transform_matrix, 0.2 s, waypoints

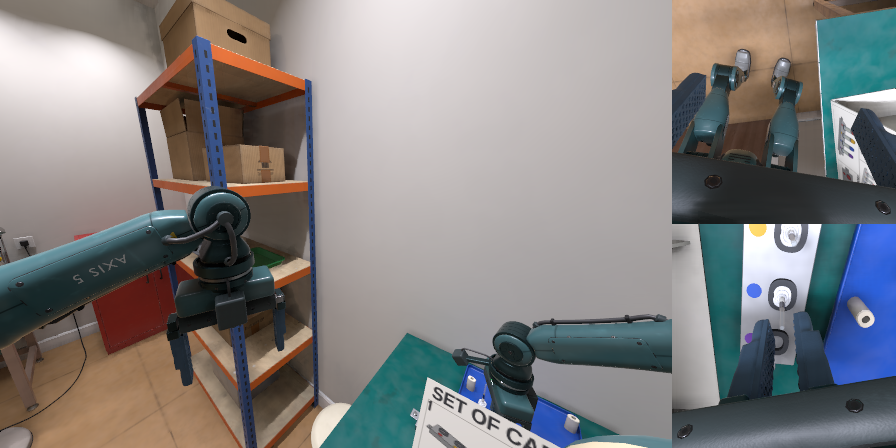R 266 -509 107, 0 -1 -100, 67 -74 1, 16. L 414 -43 372, 0 0 -100, 0 -100 0, 110. Base. Camera 112 -43 633, 86 -45 -24, -47 -88 0
right matrix: 0.740 0.673 -0.001 0.266 0.673 -0.740 -0.009 -0.509 -0.007 0.005 -1.000 0.107; gripper: 0.016
left matrix: 1.000 0.001 0.001 0.414 0.001 -1.000 0.000 -0.043 0.001 0.000 -1.000 0.372; gripper: 0.110
base: 0.000 0.000 0.000

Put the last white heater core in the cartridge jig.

right matrix: 0.790 0.613 0.002 0.280 0.613 -0.790 -0.001 -0.528 0.001 0.002 -1.000 0.142
left matrix: 1.000 0.001 0.001 0.415 0.001 -1.000 0.000 -0.043 0.001 0.000 -1.000 0.372
